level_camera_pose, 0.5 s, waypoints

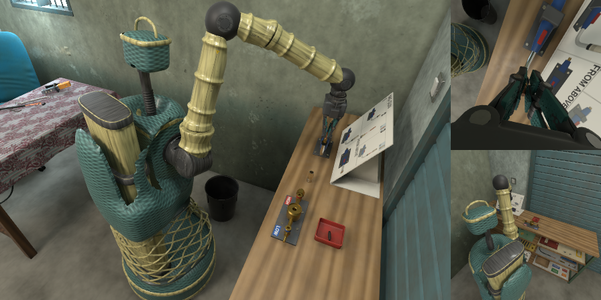R 430 678 962, 0 100 2, 96 1 -27, 8. Base. Camera 856, 0 63 78, 100 0 0
R607670490500600502596501473008 B500500500

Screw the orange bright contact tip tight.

R610670487500600501511501401000
